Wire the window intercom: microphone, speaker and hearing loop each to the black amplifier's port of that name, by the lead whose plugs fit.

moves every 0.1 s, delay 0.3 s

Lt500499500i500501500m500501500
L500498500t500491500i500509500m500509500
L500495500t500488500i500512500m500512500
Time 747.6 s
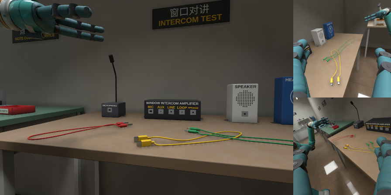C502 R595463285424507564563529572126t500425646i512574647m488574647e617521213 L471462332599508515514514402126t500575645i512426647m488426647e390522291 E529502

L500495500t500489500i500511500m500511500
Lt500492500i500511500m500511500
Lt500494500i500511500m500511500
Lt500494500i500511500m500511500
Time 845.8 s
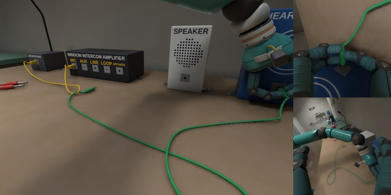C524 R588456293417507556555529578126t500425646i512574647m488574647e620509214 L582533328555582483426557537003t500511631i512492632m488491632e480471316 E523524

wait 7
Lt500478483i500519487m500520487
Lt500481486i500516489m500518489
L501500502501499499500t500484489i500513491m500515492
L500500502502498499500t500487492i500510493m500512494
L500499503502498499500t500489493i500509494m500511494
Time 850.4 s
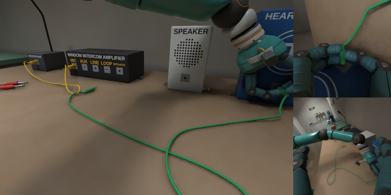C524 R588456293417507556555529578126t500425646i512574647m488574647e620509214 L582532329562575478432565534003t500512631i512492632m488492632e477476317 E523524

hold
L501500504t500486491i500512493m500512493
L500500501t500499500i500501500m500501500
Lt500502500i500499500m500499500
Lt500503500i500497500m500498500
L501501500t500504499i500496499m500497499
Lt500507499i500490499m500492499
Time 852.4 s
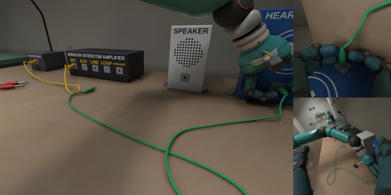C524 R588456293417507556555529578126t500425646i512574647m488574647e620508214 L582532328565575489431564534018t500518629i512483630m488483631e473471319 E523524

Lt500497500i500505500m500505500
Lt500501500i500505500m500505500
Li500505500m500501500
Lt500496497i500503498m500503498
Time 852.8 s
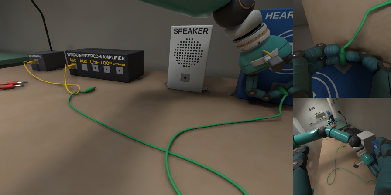C524 R588456293417507556555529578126t500425646i512574647m488574647e620508214 L582532328565575489431564534009t500514630i512489631m488489631e474471318 E523524

Lt500486491i500508494m500510493
Lt500478485i500515489m500517489
Lt500477484i500518488m500519488
Lt500478483
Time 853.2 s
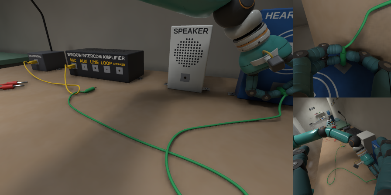C524 R588456293417507556555529578126t500425646i512574647m488574647e620508214 L582532328565575489431564534006t500514629i512492630m488491630e474471319 E523524

Lt500478483m500520487
Lt500477482i500518488
Lm500521486
hold
hold
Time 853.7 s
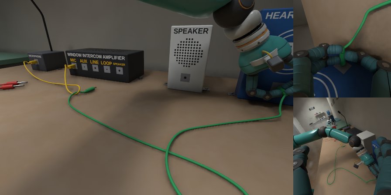C524 R588456293417507556555529578126t500425646i512574647m488574647e620508214 L582532328565575489431564534003t500512629i512493630m488491631e473471318 E523524

hold
L501500501
L502500503
L502500505
L502499507
L503499508
L503499509
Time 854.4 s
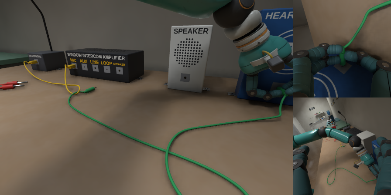C524 R588456293417507556555529578126t500425646i512574647m488574647e620508214 L582532328565576489431564534003t500512629i512493630m488491631e474471318 E523524

hold
hold
L501499508500500500500
L501498507499501500500
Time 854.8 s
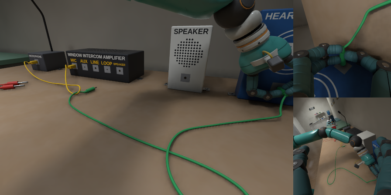C524 R588455293417507556555529578126t500425646i512574647m488574647e620508214 L583532329564576488431564534003t500512629i512493630m488492631e475472318 E523524

L500498507498501499500
L500497507498501499500
L500497508498502500500
L500497508498502500500
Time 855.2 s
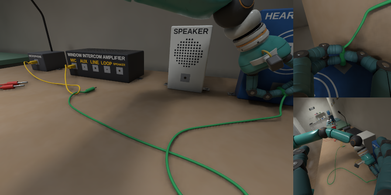C524 R588456293417507556555529578126t500425646i512574647m488574647e620508214 L582532329564576486431564534003t500512629i512493630m488492631e475472318 E523524

L500498509
L501498509
L501498509
hold
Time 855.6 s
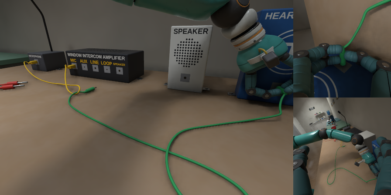C524 R588456293417507556555529578126t500425646i512574647m488574647e620508214 L582532329563575481432565533003t500512629i512493630m488492631e475474318 E523524

hold
L501498509
L502497509
L503497509
L504497509
L504498509
L504499509
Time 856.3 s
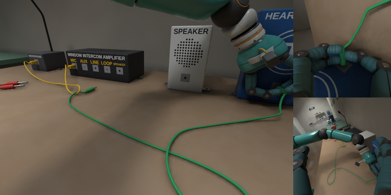C524 R588456293417507556555529578126t500425646i512574647m488574647e620508214 L582532329563575481432565533003t500512630i512493630m488492631e476474318 E523524

L503500509
L503500509
L502500510
hold
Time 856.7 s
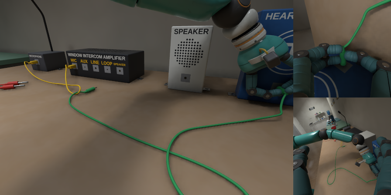C524 R588455293417507556555529578126t500425646i512574647m488574647e620508214 L583532329563575481432565533003t500512629i512493630m488492631e476475317 E523524

L502499510
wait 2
L502498511
L501498511
L500498511
hold
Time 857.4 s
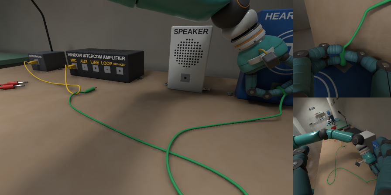C524 R588456293417507556555529578126t500425646i512574647m488574647e620509214 L583532329563575481432566533002t500512629i512493630m488492631e476475317 E523524

L500498511
L499499508t500476481i500519487m500521485
hold
hold
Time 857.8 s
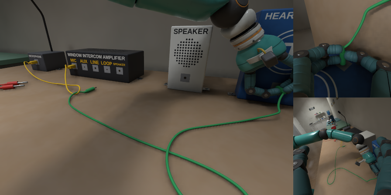C524 R588456293417507556555529578126t500425646i512574647m488574647e620508214 L582532330564575482432566533003t500512630i512493630m488492631e476475317 E523524

hold
L499499509
L499499510
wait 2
L500499506
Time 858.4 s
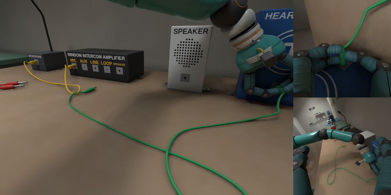C524 R588456293417507556555529578126t500425646i512574647m488574647e620508214 L582532330563575481432566534002t500512630i512493630m488491631e476475317 E523524

L501500501
L501500499
L501500498
hold
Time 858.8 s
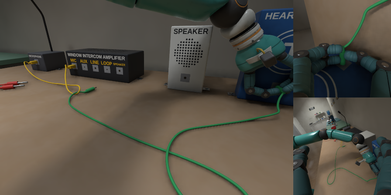C524 R588456293417507556555529578126t500425646i512574647m488574647e620508214 L582532330564575482432566534002t500512630i512493630m488491632e476475317 E523524

hold
L501500499t500478483i500517489m500519487
L501500500t500489492i500506495m500508493
Lt500504499i500493499m500494498
Lt500508499i500488500m500490499
Lt500509500i500487501m500489500
